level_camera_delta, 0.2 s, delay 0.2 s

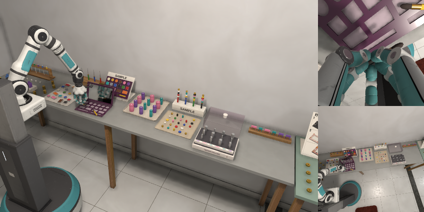R -578 1136 1758, 0 100 0, -36 0 -93, 13, tips 0 -13 147, 12 -4 146, 8 13 147, -8 12 147, -11 -4 146. Base. Camera 1219, 2 55 84, 100 -4 0

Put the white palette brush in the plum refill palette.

R499505498500500500487i496518493m497477487r502477487l505518493 B500500500
